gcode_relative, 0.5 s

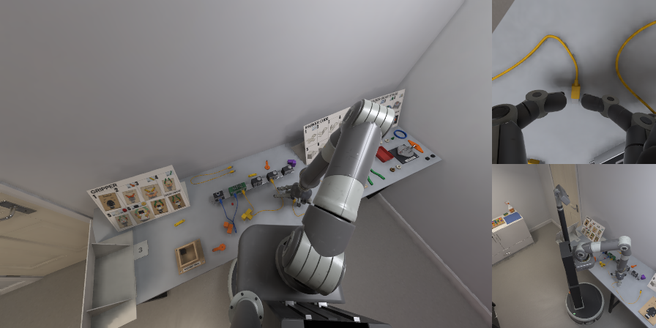R 426 -135 47, -1 -1 -100, 36 93 -1, 18, tips 0 -22 158, 30 124 157, 0 20 160, -30 119 162. Base. Camera 11 158 1045, 56 2 -83, 4 -100 0

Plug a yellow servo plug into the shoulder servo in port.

G91 G1 X-5.3 Y5.8 Z-36.2 A0.0 B0.0 C0.0 S18.2
M100 (ring) 0.0 -2.5 2.5
